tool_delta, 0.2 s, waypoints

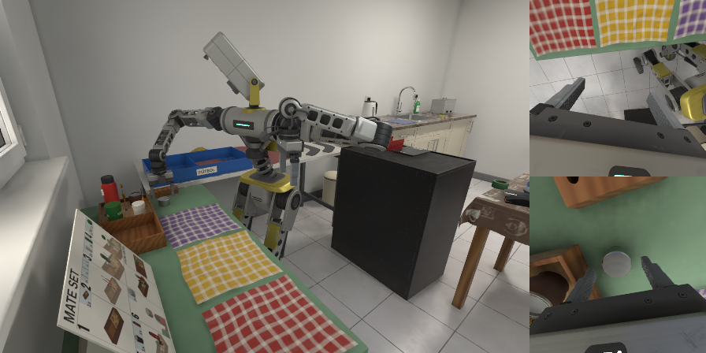R -514 541 1181, 1 100 0, 85 -1 52, 80. L 72 286 776, 0 100 -1, -21 1 98, 110. Base. Camera 592, 0 35 94, 100 1 0

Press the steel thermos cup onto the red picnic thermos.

R500500521500500500500 L500500500
